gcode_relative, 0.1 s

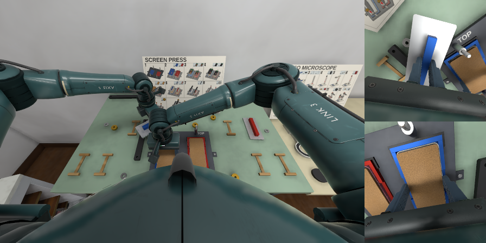R 336 67 39, 0 0 -100, 0 100 0, 71. L 480 140 73, 0 0 -100, -79 -62 0, 16. Base. Head 0 50. Camera 106 0 522, 64 0 -77, 0 -100 0

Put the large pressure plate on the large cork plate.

T1 G91 G1 X0.0 Y0.0 Z0.4 A0.0 B0.0 C0.0 S83.2
T2 G91 G1 X0.0 Y0.0 Z0.0 A0.0 B0.0 C0.0 S9.8
